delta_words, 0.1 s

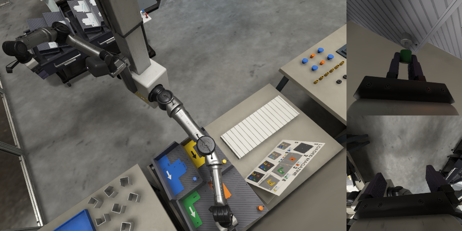R -829 814 715, 0 100 0, -76 0 65, 94. L 200 1186 -89, 32 82 -47, 83 0 56, 23. Base. Camera 1385, -7 89 44, 100 8 0

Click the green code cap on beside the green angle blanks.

R right 0 L down 4 near 1 tipaway 0 close 23 B500500500
